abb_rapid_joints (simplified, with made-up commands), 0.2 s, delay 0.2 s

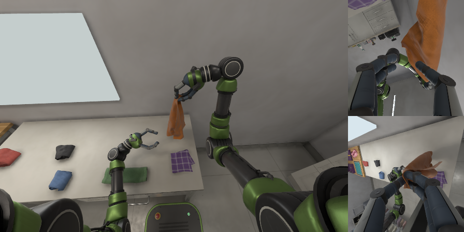R joints 1 42 117 81 -105 148, 547 -47 1238, 14 53 -84, 8 -85 -52, 0, tips 0 -7 146, 12 5 147, -12 4 147. L joints 14 -7 100 110 -64 157, 479 85 990, 4 -100 8, 90 7 42, 40, tips 0 29 146, 12 -28 147, -12 -28 147. Torso joints 597. Base. Head -3 49. Camera 112 -4 1600, 66 -3 -75, -5 -100 0
T_ROB_R: MoveAbsJ [0.7,41.6,117.1,80.9,-105.4,147.6], v10, fine, tool0;
T_ROB_R: g_MoveTo 0.0;
T_ROB_R: Set_thumb [0.0,-7.0,146.2];
T_ROB_R: Set_index [11.5,4.7,147.0];
T_ROB_R: Set_middle [-11.5,4.0,147.4];
T_ROB_L: MoveAbsJ [14.0,-7.2,100.4,110.3,-64.2,156.9], v10, fine, tool0;
T_ROB_L: g_MoveTo 39.9;
T_ROB_L: Set_thumb [0.0,29.1,145.7];
T_ROB_L: Set_index [11.5,-27.8,146.8];
T_ROB_L: Set_middle [-11.5,-27.9,146.7];
Set_torso [596.9];
Set_base [0.0,0.0,0.0];
Set_head [-2.8,48.7];

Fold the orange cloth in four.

T_ROB_R: MoveAbsJ [0.7,41.8,117.2,81.0,-105.4,147.9], v10, fine, tool0;
T_ROB_R: Set_thumb [0.0,8.5,138.8];
T_ROB_R: Set_index [11.5,-6.3,141.8];
T_ROB_R: Set_middle [-11.5,-8.7,141.6];
T_ROB_L: MoveAbsJ [6.9,-12.9,102.9,111.4,-51.5,164.4], v150, fine, tool0;
T_ROB_L: g_MoveTo 40.2;
T_ROB_L: Set_thumb [0.0,29.2,145.6];
T_ROB_L: Set_index [11.5,-28.4,146.4];
T_ROB_L: Set_middle [-11.5,-28.3,146.1];
Set_head [-2.9,48.8];
